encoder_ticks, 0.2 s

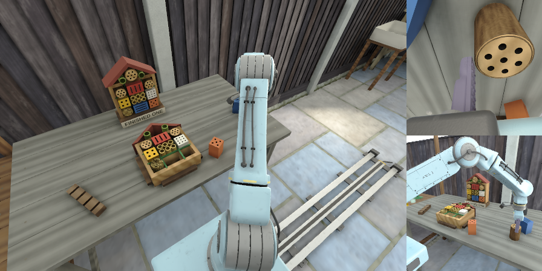R joints 38 56 -7 70 -11 64 17, 541 -425 87, 0 0 -100, -99 -17 0, 72. Torso joints 529. Base. Camera 7 143 716, 57 -35 -74, -53 -85 0
2480,2684,1973,2846,1925,2773,2247,72,529,0,0,2048

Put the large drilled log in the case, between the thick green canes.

2480,2688,1973,2852,1930,2760,2250,72,529,0,0,2048
